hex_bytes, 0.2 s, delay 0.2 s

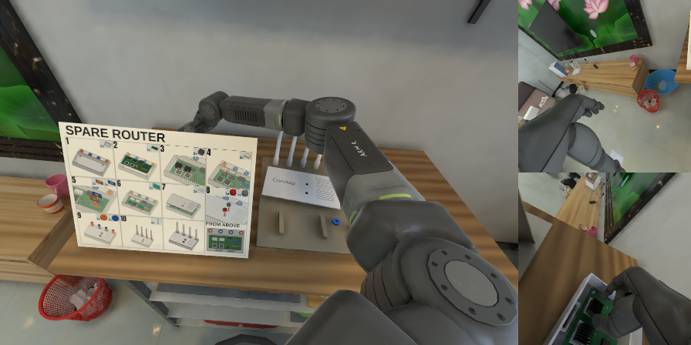R -199 481 558, 0 100 1, -92 0 39, 16, tips 15 25 124, 16 68 126, 6 43 73, -10 40 64, -22 40 58. L -483 206 -154, 0 100 0, 76 0 -65, 96, tips 15 12 123, 21 -106 124, 4 -106 125, -13 -107 122, -28 -104 102. Base. Head -39 40. Camera 532, 5 71 71, 100 -7 0

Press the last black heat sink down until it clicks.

7FC7FA820800800800F0D8018167FA8077DA7EE800800800800800800800800800800800800800800800000800800800800800800800800800800800800800800800800800800800800
